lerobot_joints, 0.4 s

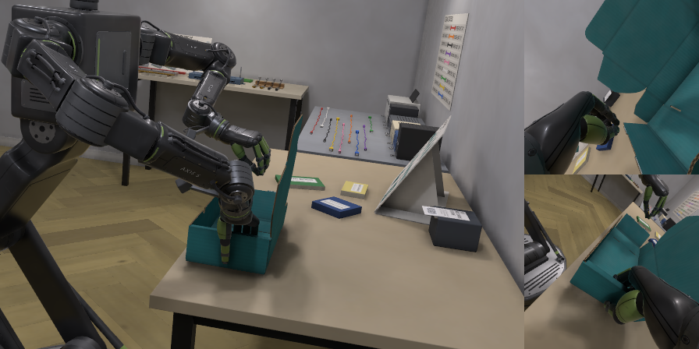R joints 77 41 -105 86 121 -47 -71, 447 -128 791, -3 0 -100, -11 99 1, 3, tips 16 39 122, 27 57 124, 5 58 124, -12 58 120, -27 58 109. L joints 78 66 -124 140 -19 -78 95, 412 236 891, 50 16 -85, -86 17 -47, 0, tips 15 -41 124, 21 -51 125, 4 -50 125, -13 -52 122, -28 -54 109. Torso joints 418. Base. Camera 764 -1269 1293, -22 94 -26, 96 25 11
{"right_j1.pos": 76.6, "right_j2.pos": 41.2, "right_j3.pos": -105.5, "right_j4.pos": 85.6, "right_j5.pos": 120.7, "right_j6.pos": -46.6, "right_j7.pos": -71.1, "right_grip.pos": 3, "right_thumb_x.pos": 15.5, "right_thumb_y.pos": 38.8, "right_thumb_z.pos": 122.3, "right_index_x.pos": 26.8, "right_index_y.pos": 56.7, "right_index_z.pos": 124.0, "right_middle_x.pos": 4.6, "right_middle_y.pos": 57.6, "right_middle_z.pos": 123.6, "right_ring_x.pos": -12.3, "right_ring_y.pos": 58.3, "right_ring_z.pos": 120.1, "right_little_x.pos": -26.8, "right_little_y.pos": 58.4, "right_little_z.pos": 108.7, "left_j1.pos": 78.1, "left_j2.pos": 65.5, "left_j3.pos": -123.5, "left_j4.pos": 140.1, "left_j5.pos": -19.3, "left_j6.pos": -77.6, "left_j7.pos": 95.3, "left_grip.pos": 0, "left_thumb_x.pos": 14.9, "left_thumb_y.pos": -40.6, "left_thumb_z.pos": 124.2, "left_index_x.pos": 21.5, "left_index_y.pos": -51.5, "left_index_z.pos": 125.4, "left_middle_x.pos": 4.0, "left_middle_y.pos": -50.1, "left_middle_z.pos": 125.1, "left_ring_x.pos": -12.7, "left_ring_y.pos": -51.6, "left_ring_z.pos": 121.8, "left_little_x.pos": -28.1, "left_little_y.pos": -54.0, "left_little_z.pos": 109.2, "t1.pos": 417.7, "forward.pos": 0.0, "left.pos": 0.0, "turn_left.pos": 0.0}

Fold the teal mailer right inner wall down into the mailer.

{"right_j1.pos": 76.5, "right_j2.pos": 41.2, "right_j3.pos": -105.4, "right_j4.pos": 85.4, "right_j5.pos": 120.8, "right_j6.pos": -46.7, "right_j7.pos": -71.2, "right_grip.pos": 0, "right_thumb_x.pos": 18.5, "right_thumb_y.pos": 68.3, "right_thumb_z.pos": 107.1, "right_index_x.pos": 19.9, "right_index_y.pos": 37.5, "right_index_z.pos": 114.8, "right_middle_x.pos": 4.8, "right_middle_y.pos": 48.6, "right_middle_z.pos": 119.2, "right_ring_x.pos": -12.4, "right_ring_y.pos": 56.2, "right_ring_z.pos": 119.3, "right_little_x.pos": -25.7, "right_little_y.pos": 57.5, "right_little_z.pos": 108.6, "left_j1.pos": 49.3, "left_j2.pos": 70.6, "left_j3.pos": -123.2, "left_j4.pos": 139.6, "left_j5.pos": -60.3, "left_j6.pos": -78.4, "left_j7.pos": 107.6, "left_grip.pos": 0, "left_thumb_x.pos": 15.8, "left_thumb_y.pos": -48.8, "left_thumb_z.pos": 120.7, "left_index_x.pos": 20.4, "left_index_y.pos": -45.2, "left_index_z.pos": 123.4, "left_middle_x.pos": 3.9, "left_middle_y.pos": -47.7, "left_middle_z.pos": 123.8, "left_ring_x.pos": -12.7, "left_ring_y.pos": -51.9, "left_ring_z.pos": 121.7, "left_little_x.pos": -27.9, "left_little_y.pos": -53.6, "left_little_z.pos": 109.1, "t1.pos": 417.7, "forward.pos": 0.0, "left.pos": -0.1, "turn_left.pos": 0.0}
